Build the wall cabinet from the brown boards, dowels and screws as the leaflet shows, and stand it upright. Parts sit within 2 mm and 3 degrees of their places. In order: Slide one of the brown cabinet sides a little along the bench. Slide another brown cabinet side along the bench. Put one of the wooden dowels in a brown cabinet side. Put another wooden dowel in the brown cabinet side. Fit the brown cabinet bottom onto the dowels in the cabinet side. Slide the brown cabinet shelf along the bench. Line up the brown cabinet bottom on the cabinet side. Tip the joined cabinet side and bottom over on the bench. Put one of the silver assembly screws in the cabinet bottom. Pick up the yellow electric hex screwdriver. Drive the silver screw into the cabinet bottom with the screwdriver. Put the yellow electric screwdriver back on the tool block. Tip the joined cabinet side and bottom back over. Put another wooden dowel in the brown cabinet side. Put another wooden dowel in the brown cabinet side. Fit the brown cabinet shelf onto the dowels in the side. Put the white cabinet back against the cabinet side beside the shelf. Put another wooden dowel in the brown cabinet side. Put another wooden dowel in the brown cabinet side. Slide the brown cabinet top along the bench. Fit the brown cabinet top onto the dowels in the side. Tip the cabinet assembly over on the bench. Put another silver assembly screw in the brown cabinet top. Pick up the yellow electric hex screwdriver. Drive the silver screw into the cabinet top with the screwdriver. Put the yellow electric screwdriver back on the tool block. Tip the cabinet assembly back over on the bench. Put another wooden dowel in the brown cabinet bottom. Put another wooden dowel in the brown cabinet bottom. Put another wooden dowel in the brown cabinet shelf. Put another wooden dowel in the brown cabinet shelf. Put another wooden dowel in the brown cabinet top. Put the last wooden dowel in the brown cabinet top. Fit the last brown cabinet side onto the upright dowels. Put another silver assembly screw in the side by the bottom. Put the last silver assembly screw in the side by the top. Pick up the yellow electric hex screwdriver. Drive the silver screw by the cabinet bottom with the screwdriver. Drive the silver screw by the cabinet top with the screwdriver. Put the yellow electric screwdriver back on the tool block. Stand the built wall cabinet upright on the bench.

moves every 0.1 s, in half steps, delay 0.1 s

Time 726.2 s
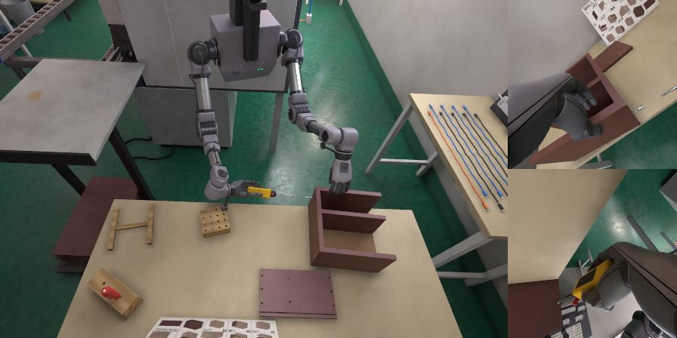C553 R519751408600500490506576564035t514523624i523572625m505573625r487573622l468567609e454719477 L591724403500600500509500600036t515479624i523428625m505428625r487427622l466426610e564702494

R519498495
hold
hold
hold
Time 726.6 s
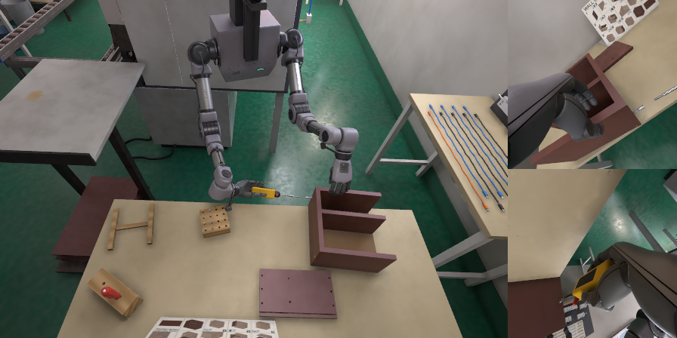C553 R521750408600499490507577564035t514523624i523572625m505573625r487573622l468567609e456719477 L591724402500600500509500600036t515479624i523428625m505428625r487427622l466426610e564702494

hold
hold
hold
L500516500
L501534498
